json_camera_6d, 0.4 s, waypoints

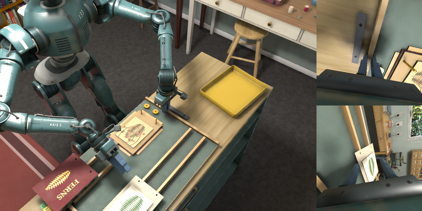R -125 238 1087, 66 75 2, 38 -31 -87, 60. L 34 18 1368, 0 65 76, -64 59 -50, 12. Base. Camera 1085, 0 -65 -76
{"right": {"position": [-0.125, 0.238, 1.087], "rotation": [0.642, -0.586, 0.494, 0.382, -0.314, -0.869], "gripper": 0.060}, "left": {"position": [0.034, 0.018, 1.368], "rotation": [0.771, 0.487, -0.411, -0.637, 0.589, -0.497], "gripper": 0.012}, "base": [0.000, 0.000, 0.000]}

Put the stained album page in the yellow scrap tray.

{"right": {"position": [-0.126, 0.237, 1.087], "rotation": [0.642, -0.586, 0.494, 0.382, -0.315, -0.869], "gripper": 0.060}, "left": {"position": [0.032, 0.015, 1.370], "rotation": [0.765, 0.493, -0.414, -0.644, 0.586, -0.493], "gripper": 0.000}, "base": [0.000, 0.000, 0.000]}
